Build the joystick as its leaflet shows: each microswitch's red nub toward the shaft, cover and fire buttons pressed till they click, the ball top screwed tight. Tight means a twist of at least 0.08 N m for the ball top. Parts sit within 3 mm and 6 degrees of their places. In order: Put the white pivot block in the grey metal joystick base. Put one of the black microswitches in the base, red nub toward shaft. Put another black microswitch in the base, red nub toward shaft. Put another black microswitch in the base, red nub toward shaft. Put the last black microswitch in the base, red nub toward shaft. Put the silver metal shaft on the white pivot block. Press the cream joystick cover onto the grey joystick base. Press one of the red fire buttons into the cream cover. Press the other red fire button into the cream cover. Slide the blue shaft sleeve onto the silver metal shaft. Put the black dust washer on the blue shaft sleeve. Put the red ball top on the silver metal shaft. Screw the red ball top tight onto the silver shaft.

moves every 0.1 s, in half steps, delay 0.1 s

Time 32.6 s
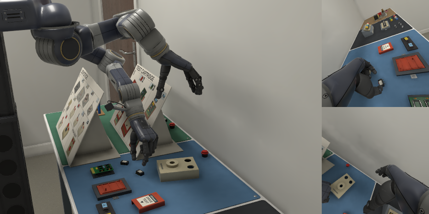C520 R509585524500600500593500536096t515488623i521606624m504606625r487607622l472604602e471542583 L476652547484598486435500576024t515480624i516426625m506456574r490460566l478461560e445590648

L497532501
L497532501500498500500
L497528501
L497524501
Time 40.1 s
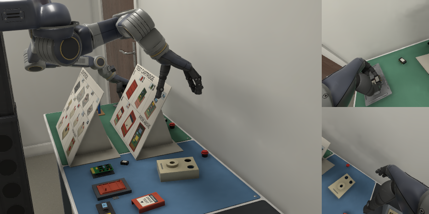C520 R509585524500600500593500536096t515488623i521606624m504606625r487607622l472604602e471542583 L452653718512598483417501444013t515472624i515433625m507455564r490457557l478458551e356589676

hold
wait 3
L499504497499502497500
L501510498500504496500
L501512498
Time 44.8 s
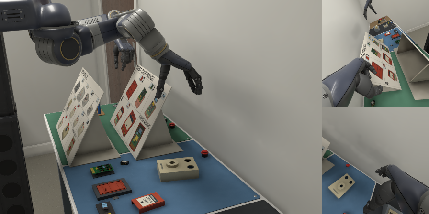C520 R509585524500600500593500536096t515488623i521606624m504606625r487607622l472604602e471542583 L451601675483598487444501583023t515480624i515427625m507456574r490460566l479461560e373565694

L499510433500538500500
L498512435500538500500
L498516435500536500500e540506503
L500518435500536500500e542506502
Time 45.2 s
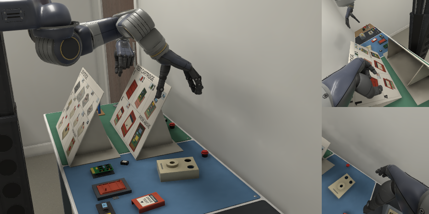C520 R509585524500600500593500536096t515488623i521606624m504606625r487607622l472604602e471542583 L450605660479598493473501596023t515480624i515427625m507456574r490460566l479461560e382567695

L500520435500536500500e548508500
L500522435500538500500e553510497
L499522437498538499500e553510495
L501524438500536500500
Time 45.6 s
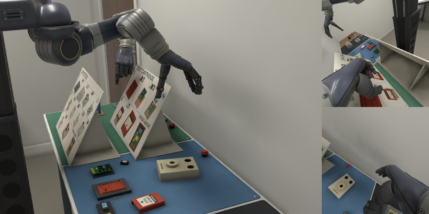C520 R509585524500600500593500536096t515488623i521606624m504606625r487607622l472604602e471542583 L450610646478598499502501600023t515480624i515427625m507456574r490460566l479461560e393569694

L501524438501536498500
L501526438501536498500
L500526440500536500500
L500526440498538499500e566506479
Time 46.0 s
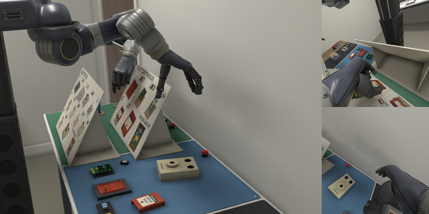C520 R509585524500600500593500536096t515488623i521606624m504606625r487607622l472604602e471542583 L451616633479598506530501595023t515480624i515427625m507456574r490460566l479461560e407572691

L500528440500538500500
L502528441501536498500
L502528441500536500500
L502528441500536500500
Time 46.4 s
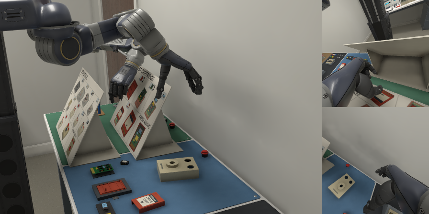C520 R509585524500600500593500536096t515488623i521606624m504606625r487607622l472604602e471542583 L452622620481598512556501583023t515480624i515427625m507456574r490460566l479461560e422574684

L502528441498536499500e567506456
L503528443499538497500
L503528443501538498500
L503528443500536500500
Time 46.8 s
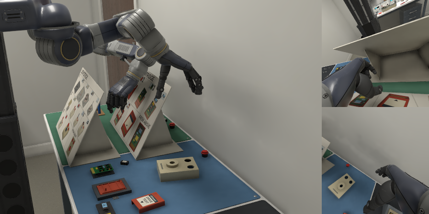C520 R509585524500600500593500536096t515488623i521606624m504606625r487607622l472604602e471542583 L453629608486598516577501563023t515480624i515427625m507456574r490460566l479461560e436576672

L504528441498536499500
L504528441499536497500e553500431
L505528444501536498500
L507528445501538498500
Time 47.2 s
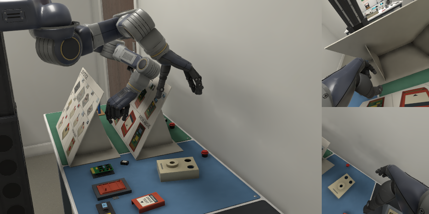C520 R509585524500600500593500536096t515488623i521606624m504606625r487607622l472604602e471542583 L454636595491598520592501539023t515480624i515427625m507456574r490460566l479461560e448576657

L506528442498538499500
L506528442498536499500
L508528443498536499500
L510526444498538499500e524494413
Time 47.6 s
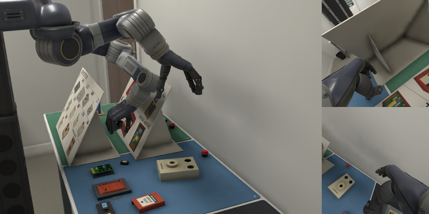C520 R509585524500600500593500536096t515488623i521606624m504606625r487607622l472604602e471542583 L456642582497598521599501511023t515480624i515427625m507456574r490460566l479461560e455578638

L509526445501538498500e518490410
L508526447501536498500e510494411
L509524450499534497500
L509518461498526499500
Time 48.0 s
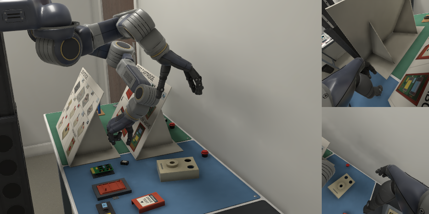C520 R509585524500600500593500536096t515488623i521606624m504606625r487607622l472604602e471542583 L459647572502598521599501487023t515480624i515427625m507456574r490460566l479461560e457577622

L507514473498520499500
L506512481499516497500
L503510486499512497500
L499504493
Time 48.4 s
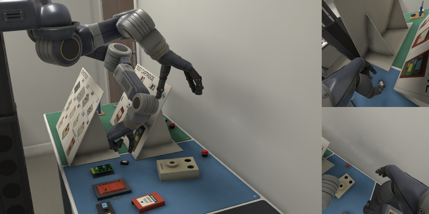C520 R509585524500600500593500536096t515488623i521606624m504606625r487607622l472604602e471542583 L461651565506598520596500471023t515480624i515427625m507456574r490460566l479461560e456577609

hold
L497498501500500500500
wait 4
L497500503
L496502505
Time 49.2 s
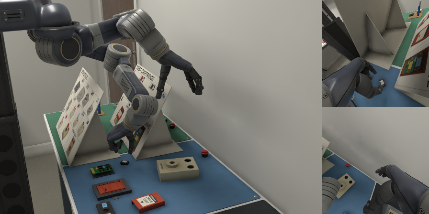C520 R509586524500600500593500536096t515488623i521606624m504606625r487607622l472604602e471542583 L461651565506598520596500470023t515480624i515427625m507456574r490460566l479461560e456577609

hold
hold
hold
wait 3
L499512502
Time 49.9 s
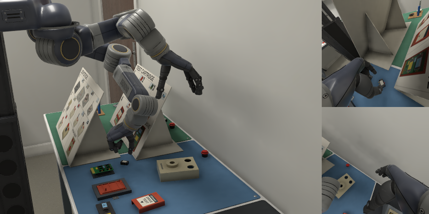C520 R509585524500600500593500536096t515488623i521606624m504606625r487607622l472604602e471542583 L460651565506598520596500471023t515480624i515427625m507456574r490460566l479461560e456577609

L500526504500498500500
L500532504
L499532502
L497530501
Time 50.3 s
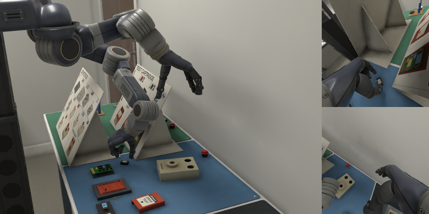C520 R509585524500600500593500536096t515488623i521606624m504606625r487607622l472604602e471542583 L461658566506598520596500471023t515480624i515427625m507456574r490460566l479461560e454580607

L497524503
L499514502
hold
hold
